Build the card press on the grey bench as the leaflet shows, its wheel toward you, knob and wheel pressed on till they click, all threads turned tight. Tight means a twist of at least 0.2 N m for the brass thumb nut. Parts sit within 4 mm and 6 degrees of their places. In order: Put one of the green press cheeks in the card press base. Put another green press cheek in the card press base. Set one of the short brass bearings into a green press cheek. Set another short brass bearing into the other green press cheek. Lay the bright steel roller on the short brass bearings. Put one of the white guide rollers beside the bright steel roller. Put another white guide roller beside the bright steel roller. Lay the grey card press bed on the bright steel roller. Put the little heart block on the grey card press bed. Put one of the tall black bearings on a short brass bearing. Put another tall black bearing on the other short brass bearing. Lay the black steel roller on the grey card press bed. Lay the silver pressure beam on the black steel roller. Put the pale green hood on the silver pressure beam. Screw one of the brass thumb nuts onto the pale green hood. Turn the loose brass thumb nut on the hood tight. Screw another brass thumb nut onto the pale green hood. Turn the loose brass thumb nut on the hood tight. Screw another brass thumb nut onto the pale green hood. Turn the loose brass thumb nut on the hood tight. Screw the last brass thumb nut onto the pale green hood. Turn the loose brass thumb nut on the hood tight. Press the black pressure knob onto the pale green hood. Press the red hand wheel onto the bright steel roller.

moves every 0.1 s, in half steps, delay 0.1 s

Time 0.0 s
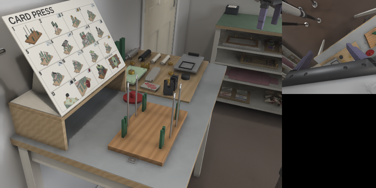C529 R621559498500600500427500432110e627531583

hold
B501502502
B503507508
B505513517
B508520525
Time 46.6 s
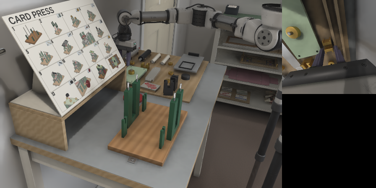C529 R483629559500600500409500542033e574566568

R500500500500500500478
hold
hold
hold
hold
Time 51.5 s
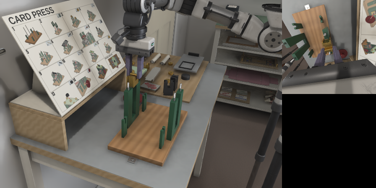C529 R499591445500600500408501538025e545543523

R502506501
hold
hold
hold
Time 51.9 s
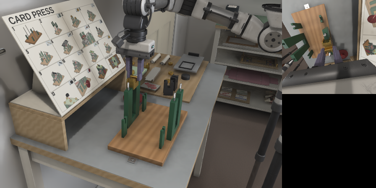C529 R499592445500600500408501538025e545544523

R500518500500500500505
R500538500498500499500
R498544499490500503500
R498536499480500508500
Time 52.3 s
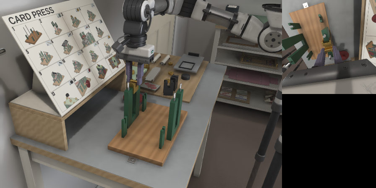C529 R499599445500600497408501538025e545547525

R500526500473500512500
R500520500468500514500
R500518500466502514505
R500518500466500514500
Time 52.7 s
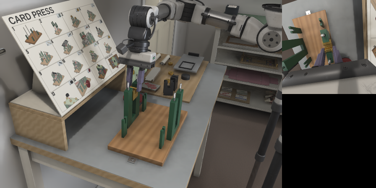C529 R499604444491597476408501538025e549555538

R500518500466500514500
R500516500466500514500
R500516500466500514500
R500516500468500514500
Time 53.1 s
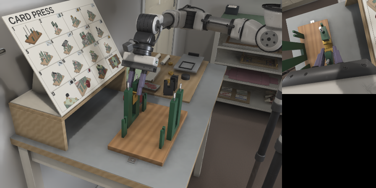C529 R499607444482587453408501538025e556568550

R500518500468500514500
R500518500468500514500
R500524500470500513500
R500530500475500511500
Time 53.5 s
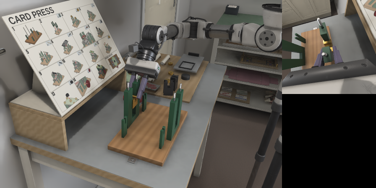C529 R499611444474572436408500538025e564582557

R500536500485500506500
R500540500
R500534500
R500528500
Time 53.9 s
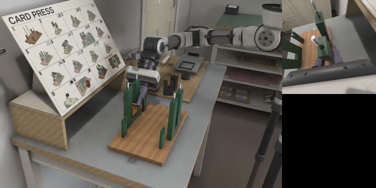C529 R499619444472567431407501538025e568590558

hold
R500506500
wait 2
R500506500500500500510
R500506500500500500507
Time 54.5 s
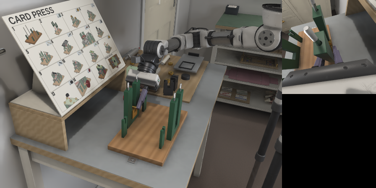C529 R499620444472567431408501538025e568591558

hold
hold
R500490500
R502468501
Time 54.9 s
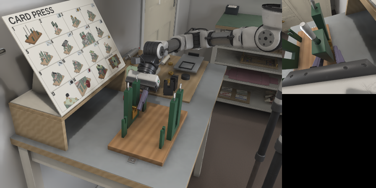C529 R499621444472567431408501538032e568591559

R500452500505500498500
R500450500515500493500
R500458500525500489500
R500470500530500487500
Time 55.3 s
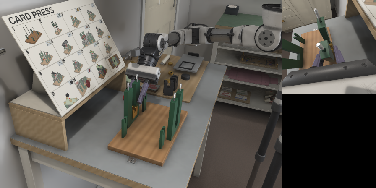C529 R499611444474572436408501538032e563580557

R500478500532500486500
R500482500535500484500
R500482500537500485500
R502482501537500485500
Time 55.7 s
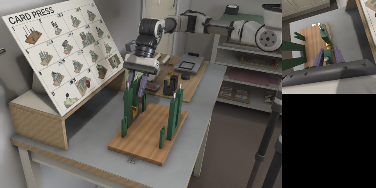C529 R499607444483588455408501538032e554564547

R501482503534500486500
R499482502534500486500
R499480502535500484500
R500480500535500484500
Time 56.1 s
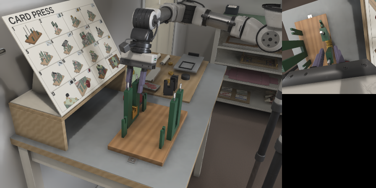C529 R499603445492597479408501538032e548552535

R500466500530500487500
R500440500522500491500
R506426515515504494500
R514432539507514498500
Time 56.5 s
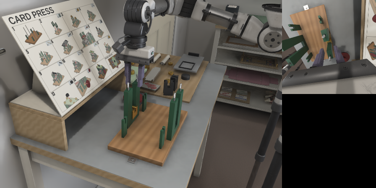C529 R499594445500600498408501539032e546542524

R524460565502524501503e527482556
R532496587500532500500
R535522596501536498500
R536530599501538498500
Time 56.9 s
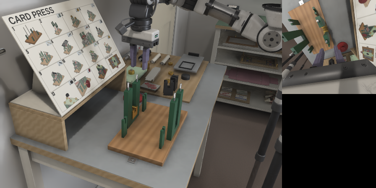C529 R504588460500600500417500555033e553540539

R535530596500536500500
R532530598500536500500
R529528594501536498500
R527526594501534498500
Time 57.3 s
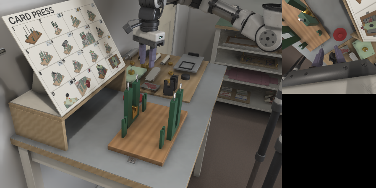C529 R511594480500600499434500575035e565542556

R522526590500532500503
R519526587500532500500
R514526583501532498500
R510524582501530498500
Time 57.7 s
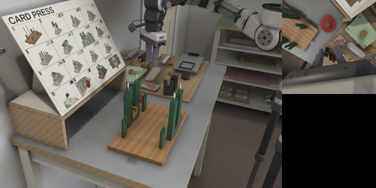C529 R515599499500600499454501589035e578544568

R506522580500528500500
R505522578502528501500
R502522575502528501500
R501520572500526500500
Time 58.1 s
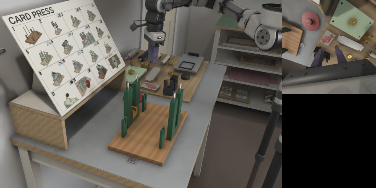C529 R517604515500600500474500596038e588546574

R498518569500524500500
R496518566500524500500
R494518566500524500500
R494518566502524501500
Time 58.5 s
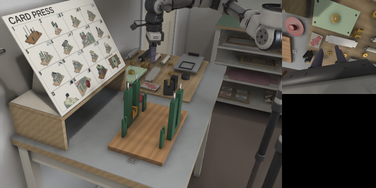C529 R516608529500600499491501600038e595548578

R496518566503524499500
R494518566500524500500e521518512
R494518566500522500500
R494518566500522500500
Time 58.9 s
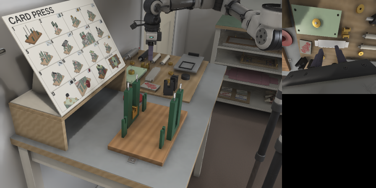C529 R515612543500600499509501600038e599551580

R494518566502524501500
R494518566502524501500
R495514551500518500500
hold
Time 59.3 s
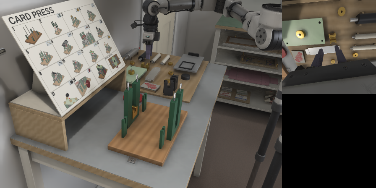C529 R513616557501600500525500597038e601553581

R500502506
R500500500502500501500
R500500500
hold
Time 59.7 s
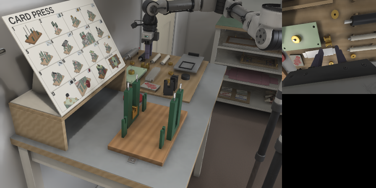C529 R513616559500600500527500596038e602553581

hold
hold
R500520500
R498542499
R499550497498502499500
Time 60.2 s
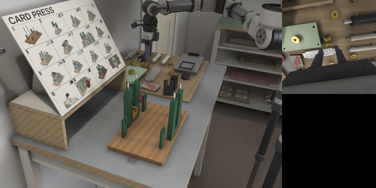C529 R513619559500600500527500596038e601555581

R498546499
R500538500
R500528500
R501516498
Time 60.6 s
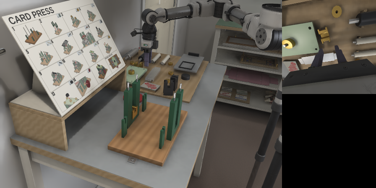C529 R513628559501600499528500596038e601559581

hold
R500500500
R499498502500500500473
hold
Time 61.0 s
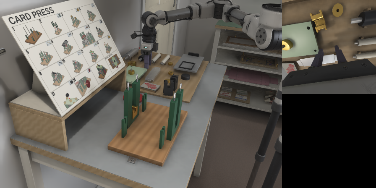C529 R513629558501600499528500596038e601559581

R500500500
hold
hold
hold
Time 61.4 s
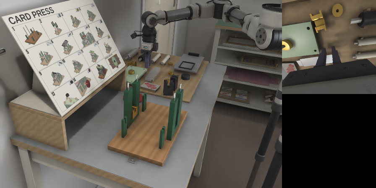C529 R513629558501600499528500596011e601559581

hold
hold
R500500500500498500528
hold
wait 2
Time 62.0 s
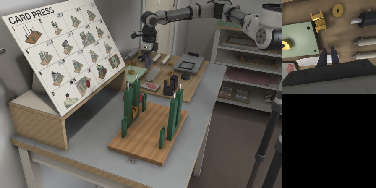C529 R513629558501600499527500596028e601559581

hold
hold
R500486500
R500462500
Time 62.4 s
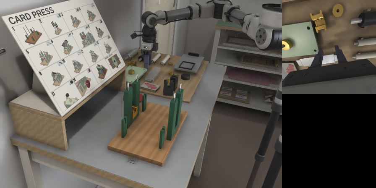C529 R513628558501600499527500596039e601559581

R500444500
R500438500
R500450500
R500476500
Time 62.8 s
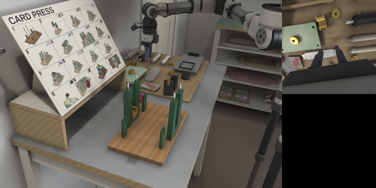C529 R513617558500600499527500596039e601553581

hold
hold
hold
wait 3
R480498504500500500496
